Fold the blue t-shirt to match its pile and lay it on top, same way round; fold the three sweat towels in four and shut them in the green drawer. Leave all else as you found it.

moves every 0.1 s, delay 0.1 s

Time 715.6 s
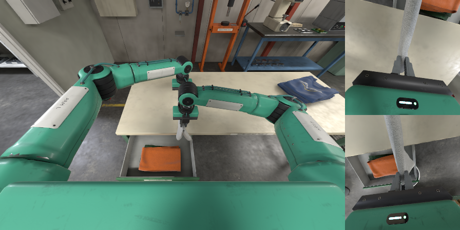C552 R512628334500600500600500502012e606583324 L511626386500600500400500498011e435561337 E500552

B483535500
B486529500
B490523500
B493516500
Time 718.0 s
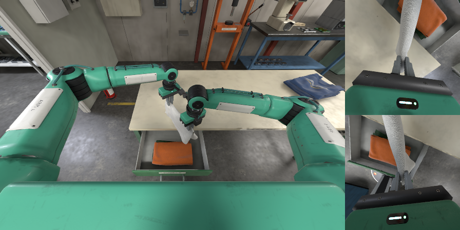C552 R520628330500600500584500555012e612580319 L492627374500600501416500446011e410561333 E500552

R505499500501487499500 L485498485499486500500
R506500499501486500500 L485499484500486500500
R505500500500486500500 L486499483500486500500
R504499501500486500500 L488499483499486500500
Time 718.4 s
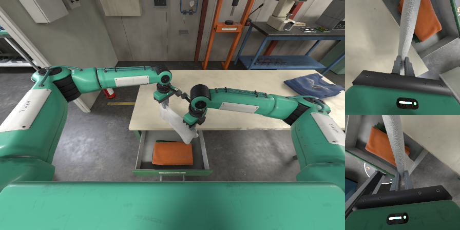C552 R523628331500600500570500571012e614579317 L486627367500600501430501429011e402560330 E500552

R503499502500486500500 L488500483499486501500
R503500503500486500500e501494500 L488500482500486501500
R502500503500486500500 L488499481500486500500
R502499503500486500500 L489499481500486500500
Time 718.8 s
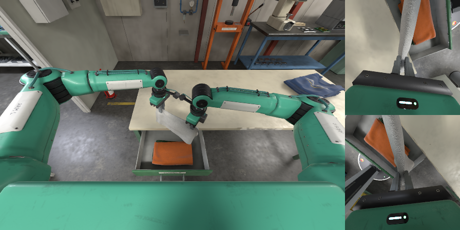C552 R524629332500600500553500585012e616578317 L481628360500600501447500415011e395560327 E500552

R502499503500486500500 L489500481500486500500
R502500503500486500500 L489500481499486500500
R500500503500486499500 L491500480499486500500
R499500504501486499500 L493500480500486500500e490497495
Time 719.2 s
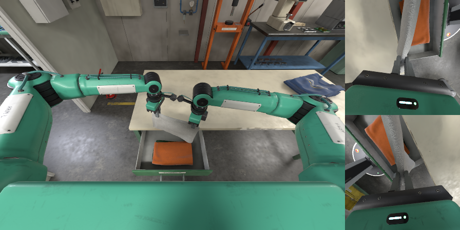C552 R525629334500600500534500594012e617576317 L476628352500600500466500406011e389561324 E500552

R498499504501486500500 L493499480500487500500e491498495
R498499504500487500500 L493499480499486500500e492501495
R498500505500487500500 L494499479499486500500
R498501504500487500500 L494501480500487500500
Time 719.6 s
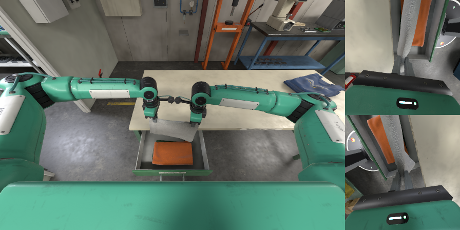C552 R524629337500600500513500599012e616576318 L473628343500600500487500401011e384560322 E500552

R499506502502489500500 L495507484502490500500
R499513501505493500500 L497514489504493500500
R500520499507497500500 L498520493506497500500
R500524497507499500500 L499524495507499501504
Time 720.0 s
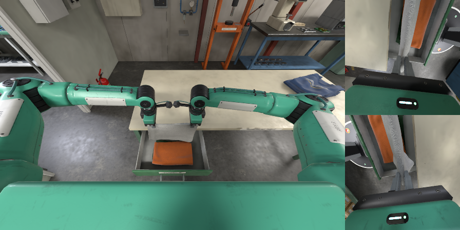C552 R524634338500600505499495600011e615577318 L472633338501600505501505400010e381563320 E500552

R501525497508500500500 L500525496508500501500
R501524498509501500500 L500524498509500500500
R501518500511501500500 L499518500511500500500
R501513501514500499500 L499513501513500500500
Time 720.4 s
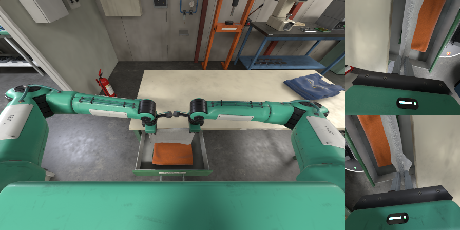C552 R524645337500598519499481598011e616583315 L471645337500598520501520402010e381570319 E500552

R501511502515500499500e500506498 L500510503515500500500e503507500
R501510503515500500504 L499510503515500501500
R501509503514501500500 L499510503514500501500
R501509502514501500500 L500510502514501500500
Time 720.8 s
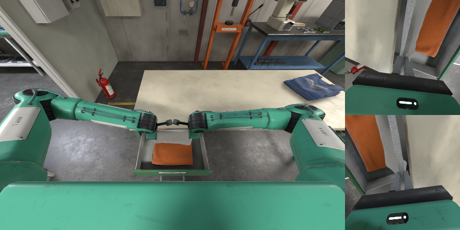C552 R524650339500593538499462593010e616586314 L471649338500593538501538407009e382573319 E500552

R501508502515500500500 L499508502515501500500
R501507503515500500500 L499507503515500501500
R501506503515501500500 L500505503515500501500
R501504503515501500500 L500504503515500501504
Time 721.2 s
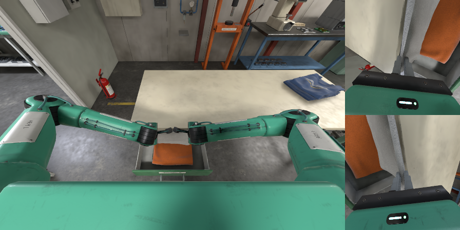C552 R524654340499582557499443582010e616591312 L471653340500582557501557418009e383579318 E500552

R501503503514500500500 L499504503514500500500e506511500
R501503503514500500500 L499504503514499500500
R501503503515501500500e495510498 L499503503515499501500
R501503502514501500504 L499502503514500501500
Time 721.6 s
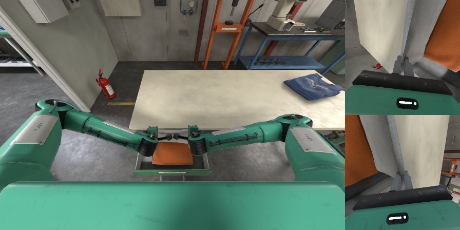C552 R524655342499568573499427568010e615596310 L472655341500569573501573431008e386585318 E500552

R500501500509500500500 L499501502509500501504
R501500500 L499500500
hold
R501499500500501500500
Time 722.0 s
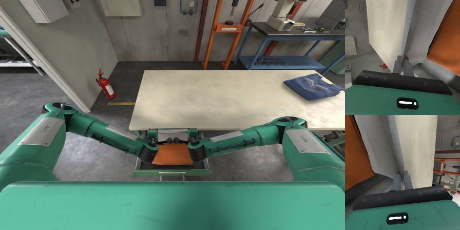C552 R524656342499560580499420560010e613599310 L472656342499561579501579439008e388589318 E500552

hold
hold
hold
hold
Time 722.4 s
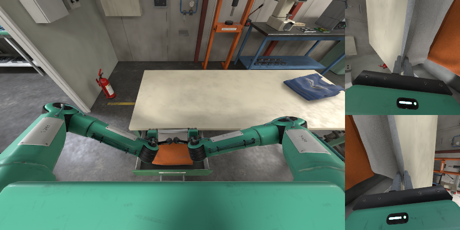C552 R524656342499561580499420561010e613599310 L472656342499561579501579439008e388589318 E500552

L499499500
hold
hold
hold
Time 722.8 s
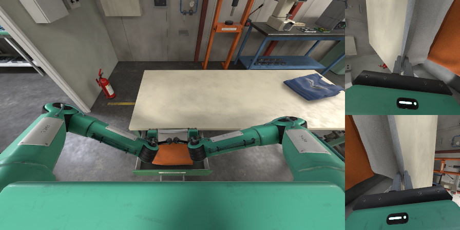C552 R524656342499561580499420561010e613599310 L471656342499561579501579439008e388589317 E500552

hold
hold
hold
hold
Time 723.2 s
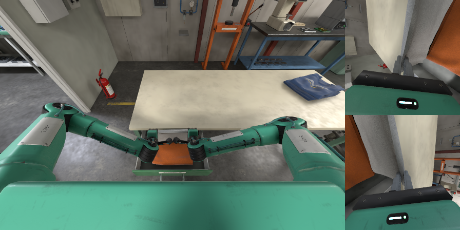C552 R524656342499561580499420561010e613599310 L471656342499561579501579439008e388589317 E500552

hold
hold
R501505496503501500500 L499505496503500500500
R501512492506501500500 L499512493506500500500
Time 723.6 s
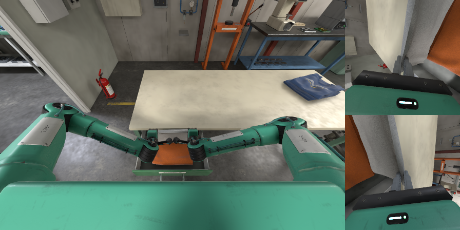C552 R524657342499560580499420560010e613599310 L471656342500560580501580440008e388589317 E500552

R501514490505500500500 L499515491506500501500
R501514490504500500500 L499514489
R501514488501501500500 L499514488e505510498
R501514486499501500500 L499514486499500500500e504509498
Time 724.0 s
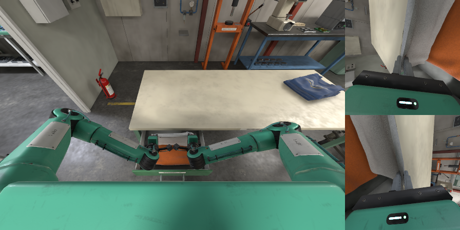C552 R524663338499555584499416555010e612605307 L471662338500556583500583444008e390595316 E500552

R501513486498500500500e498505498 L499513486498500500500e503509497
R501513486497500500500 L499513486498500500500e503509496
R501514486496501500500 L499514485496500500500
R501514485495501500500 L499514485495500501500
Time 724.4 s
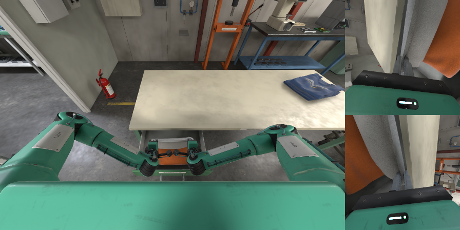C552 R524669333499558581499419558010e611608306 L472669332500558581501581442008e391599315 E500552

R501513485494500500500 L499513485494499501500
R501513485493500500500 L499514484493499500500
R501514484493501500500 L499514484493500500500
R501514484493501500500 L499514484492500501500
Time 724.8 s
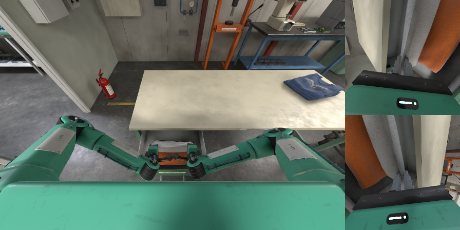C552 R524675326499565576499424565010e611611304 L472675326500565576501576435008e392603313 E500552

R501514484491501500500 L499514484491500501500e500502499
R501514484490500500500 L499514484490500500500e499501499
R501514484489500500500 L499514484489500500500e498501498
R501514484489501500500 L499514483489500500500e498501498
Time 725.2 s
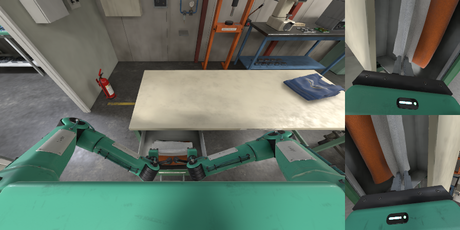C552 R524682319499575566499434575009e611613302 L472681319500575566501566425008e392605311 E500552

R501514484488501500500 L499514483488500500500
R501514485489500500500e501498501 L499514485488500501500
R501508490493500500500 L499509490
R501502496 L499502496497500500500
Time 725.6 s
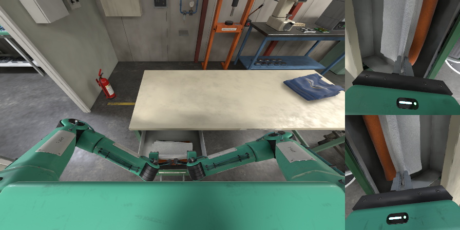C552 R524688313499584554499446584009e611613301 L472687313500584553501553416008e391606311 E500552

R501500499
hold
L500500499
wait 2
R501499495 L499499495
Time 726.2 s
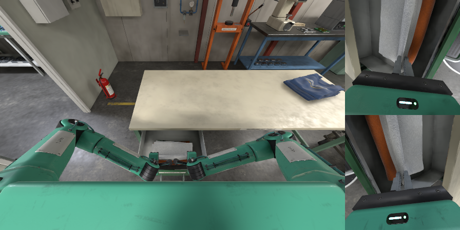C552 R524688313499585553499447585009e611613301 L472688312500585552501552415008e391606310 E500552

R501500491 L499500491
R501500490 L499500490501500501500
R501500490501501500500 L499499491
L500500494
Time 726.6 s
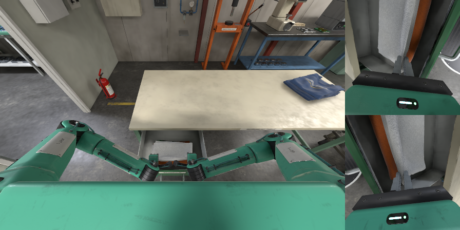C552 R524688310499585553499447585009e611614300 L472688310500585553501553415008e391607309 E500552

R501499497 L499500497
R501499499
L499499499500500500500
hold
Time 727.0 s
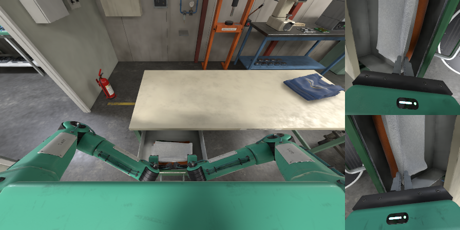C552 R524689309499585553500447585009e611615300 L472688308500585553501553415008e391608309 E500552

hold
R501499499500500499521 L499499499499500500522
R501499499499500499500 L499499498
R500498498499500500500 L499498498
R499497498499500500500 L500498497499500501500
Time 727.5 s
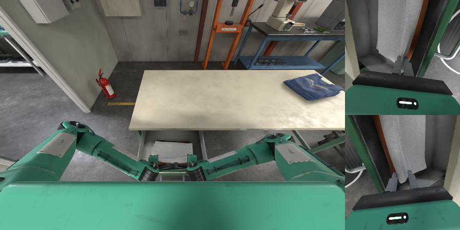C552 R524689309500585553499447585030e611615300 L472688308500585553501553415008e391608309 E500552

R500498498499500500500 L500498498
R500498498498500500500 L500498498498500500500
R500498498 L500498498
R500498499499500500500 L500498499498500500500
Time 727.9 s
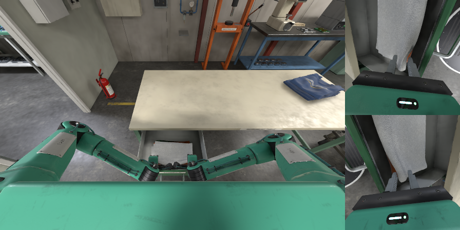C552 R524688308500586551499449586030e611615300 L471687307500586551500551414030e391608309 E500552

R500498499 L500498499
hold
hold
hold
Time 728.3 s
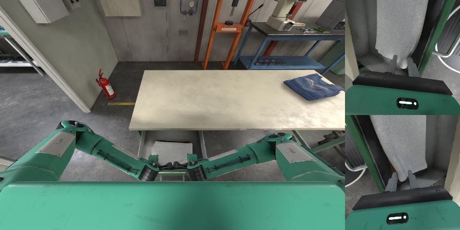C552 R524687308500587550499450587030e611614300 L471687307500587549500549413030e390607309 E500552

hold
hold
R501500500 L501500499
hold
hold
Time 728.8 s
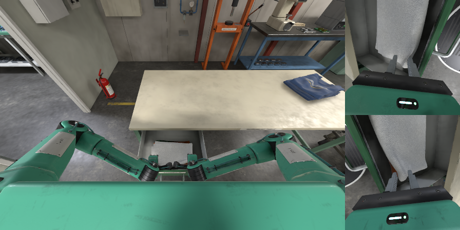C552 R524687308500587550499450587030e611614300 L472687307500587549500549413030e391607309 E500552

hold
R501490496495500500500 L499490496495500500500
R501480493490500500500 L498480494490500500500
R502477492488500500500e508483509 L497477494489500500500e490479508
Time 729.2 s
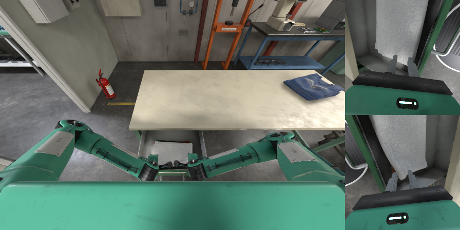C552 R525685307500589546499454589030e612613300 L471684306500589545500545411030e390606310 E500552

R504479494489500500500e508482508 L496479494489500500500e490479507
R508481499490500500500 L492481499490500500500e485478503
R513483503491500500500 L487484504492500500500e481477500
R515484506492500500500 L484485506492500500500
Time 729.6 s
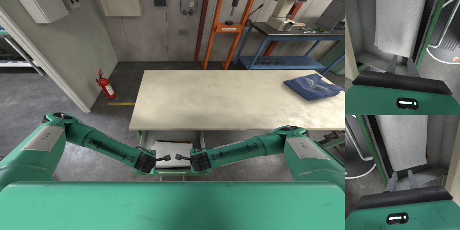C552 R528676306500595530499470595030e616606303 L469675305500595530501530405030e385597312 E500552

R515484506492500500500 L484485507492500500500
R515484506492500500500 L484485507492500500500
R516484506493500500500 L484486506493500500500
R516484506493500500500 L485485506493500500500
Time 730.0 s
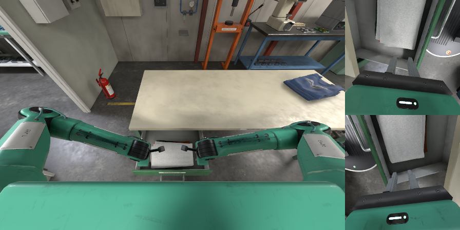C552 R535669309500598519499481598030e624596302 L462669308500598518501518402030e376587310 E500552

R514485505493500500500 L486485506493500500500
R508490503495500500500 L491491503495500500500
hold
L500499500
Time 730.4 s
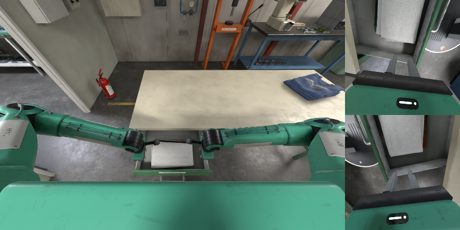C552 R539664311500600510499490599030e630589301 L457664310500600510501510400030e369579308 E500552

hold
hold
hold
L503505509503500500494
L507510519506500500500
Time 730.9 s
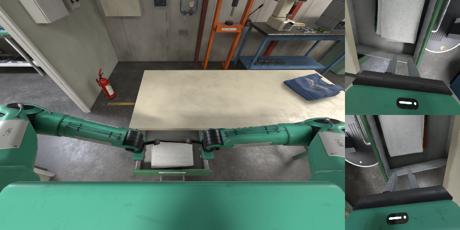C552 R539664311500599510499490599030e630589301 L457664310500600510501510400030e369579308 E500552

L509512523507500500494e512505509
L508511523507500500500
L508511522507500500494
R500499499 L508511521507500500500
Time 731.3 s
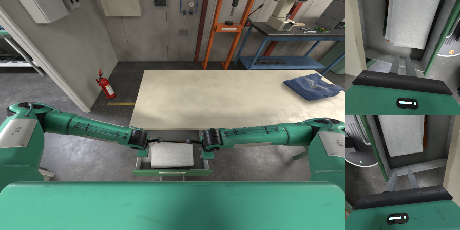C552 R539664311500599510499490599030e630589301 L460669320500598519500519402018e374581311 E500552

L508511521507500500496
L508511522507500500500
L509512520506500500500
L509514519505500500500
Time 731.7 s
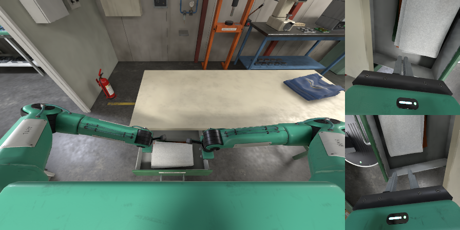C552 R539664311500599510499490599030e630589301 L464674330500596529500529404006e379585313 E500552

L509514519505500500500
L509514519505500500500e514508506
L510514519505500499504e515508506
L509514519505500500504e514509505
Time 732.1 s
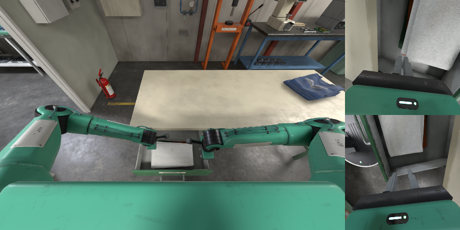C552 R539664311500599510499490599030e630589301 L468681339499593536500536407006e385590315 E500552

L509514518505500500497e514510504
L509513517505500500500
L505508510
hold
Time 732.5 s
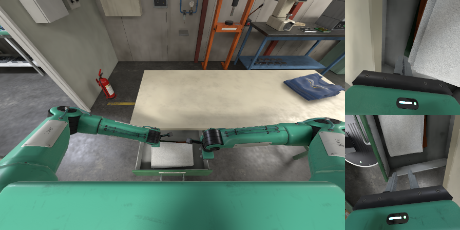C552 R539664311500599510499490599030e630589301 L472687348499590543500543410003e391594317 E500552

hold
hold
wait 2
L501501500
L502504500
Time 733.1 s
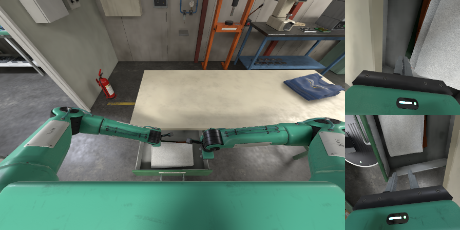C552 R539664311500599510499490599030e630589301 L472688349499590543500543410003e391594317 E500552

L503505499
L503504499
L503504499
L503505499
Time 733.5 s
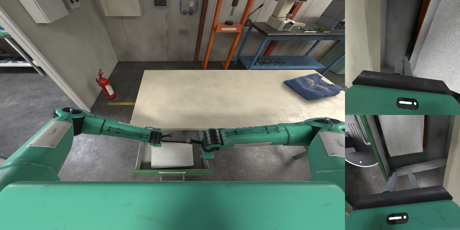C552 R539664311500599510499490599030e630589301 L473690349499590543500543410003e393596317 E500552

L503505499
L503504500
L502504499
L502504498
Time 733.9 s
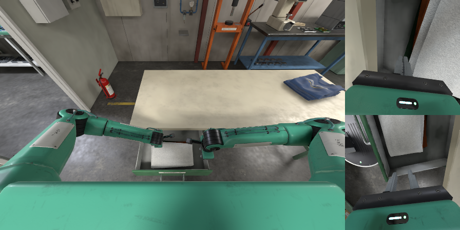C552 R539664311500599510499490599030e630589301 L475692349499590543500543410003e395598317 E500552

L502504497
L502504497
L502503496
L501502495
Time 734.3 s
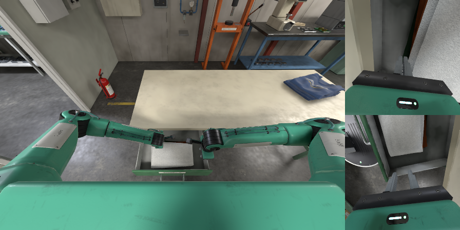C552 R539664311500599510499490599030e630589301 L476695348499590543500543410003e396599317 E500552

L501501493
L500500493
L500499493
L499499493
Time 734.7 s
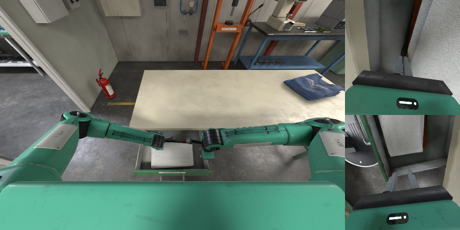C552 R539664311500599510499490599030e630589301 L476695346499590543500543410003e396601316 E500552

L500499493
L500499493
L500499492
L499500492e500499500
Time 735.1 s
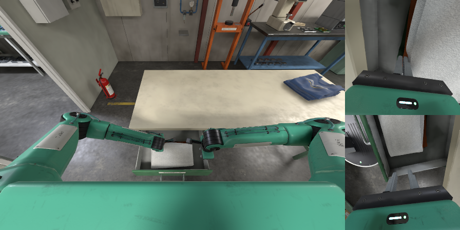C552 R539664311500599510499490599030e630589301 L477695343500590543500543410003e396601316 E500552

L499500493e501499501
L500499494
L500499496
hold
